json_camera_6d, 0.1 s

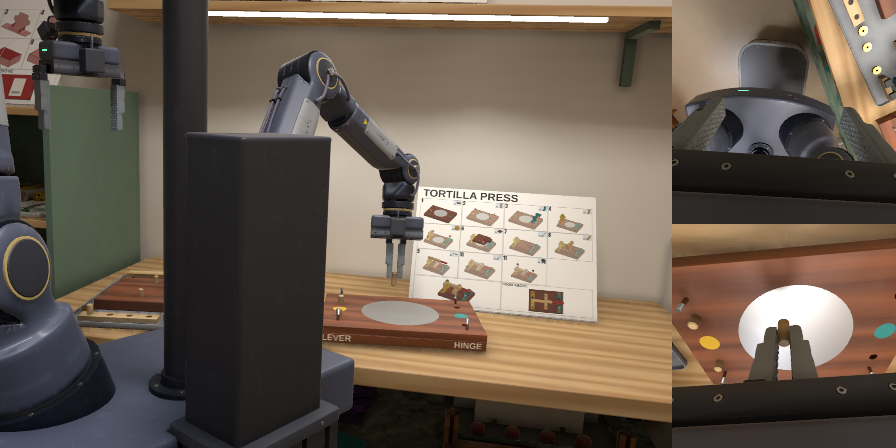R 126 104 1342, -6 99 -9, 100 5 -4, 10. L -405 -161 994, -4 98 17, 64 -11 76, 110. Base. Camera 436, 4 -98 -17
{"right": {"position": [0.126, 0.104, 1.342], "rotation": [0.033, 0.088, 0.996, 0.998, 0.055, -0.038], "gripper": 0.010}, "left": {"position": [-0.405, -0.161, 0.994], "rotation": [-0.770, -0.142, 0.622, 0.637, -0.106, 0.764], "gripper": 0.110}, "base": [0.000, 0.000, 0.000]}

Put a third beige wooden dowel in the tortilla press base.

{"right": {"position": [0.183, 0.112, 1.338], "rotation": [0.034, 0.086, 0.996, 0.998, 0.050, -0.038], "gripper": 0.001}, "left": {"position": [-0.405, -0.161, 0.994], "rotation": [-0.770, -0.143, 0.622, 0.637, -0.105, 0.764], "gripper": 0.110}, "base": [0.000, 0.000, 0.000]}
